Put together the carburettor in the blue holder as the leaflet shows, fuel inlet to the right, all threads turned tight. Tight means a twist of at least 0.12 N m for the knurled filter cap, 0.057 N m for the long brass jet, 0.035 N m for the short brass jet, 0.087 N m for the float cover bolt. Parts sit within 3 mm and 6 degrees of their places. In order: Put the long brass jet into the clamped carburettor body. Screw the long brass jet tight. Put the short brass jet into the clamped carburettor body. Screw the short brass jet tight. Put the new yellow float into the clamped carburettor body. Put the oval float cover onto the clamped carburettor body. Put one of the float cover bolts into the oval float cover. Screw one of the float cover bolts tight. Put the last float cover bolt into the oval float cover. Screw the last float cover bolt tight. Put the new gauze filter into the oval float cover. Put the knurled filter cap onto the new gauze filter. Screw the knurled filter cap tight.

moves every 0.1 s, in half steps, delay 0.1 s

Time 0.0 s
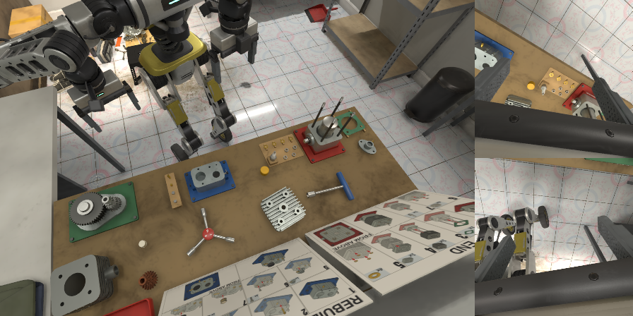C563 R415630349500600500423500437110e348598364 L498614378500600500577500564110e540576435

hold
B500500497
B500500491
B500500481
B500500471
L498500499 B500500462
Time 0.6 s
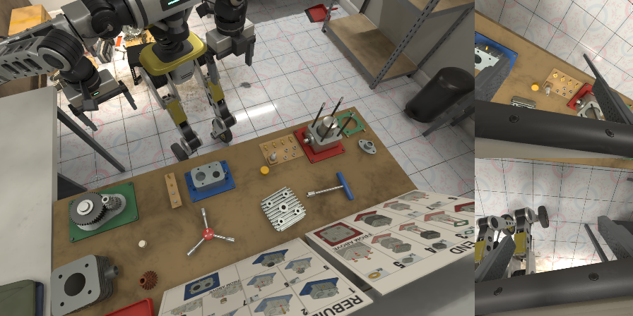C563 R411630350500600500420500440110e345598367 L495614376500600500580500560110e539576432

R497500501 B500500454
B500500447
B500500440
B500500434
L498500499 B500500428
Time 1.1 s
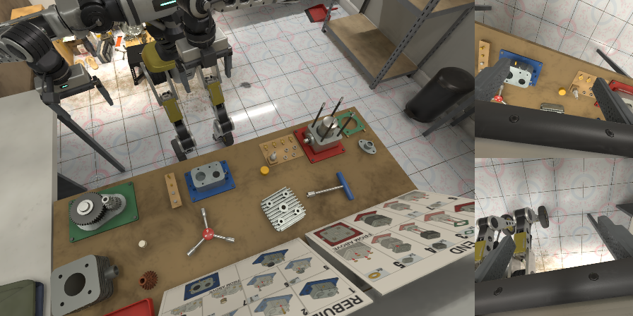C563 R390630358500600500410500456110e330599385 L477614367500600500590500544110e532576414

B500500424
B500500421
B500500420
B500500419
B500500419
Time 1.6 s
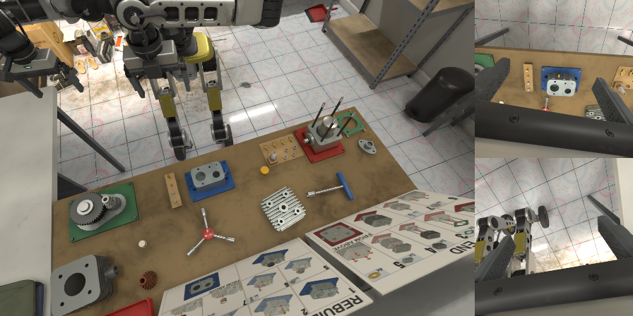C563 R362630376500600500401500484110e313599419 L448614359500600500599500516110e515576389

R499500502 B500500421
B500500424
R500500500 B500500428
B500500432
B500500438
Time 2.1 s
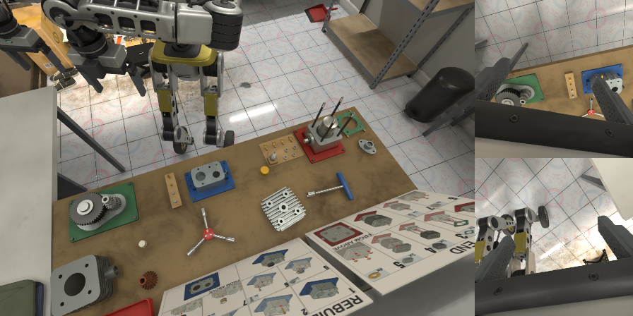C563 R341630402500600500401500513110e307599457 L419614360500600500599500487110e491576370

B500500445
B500500453
R501500498 L503500499 B500500461
B500500470
B500500479
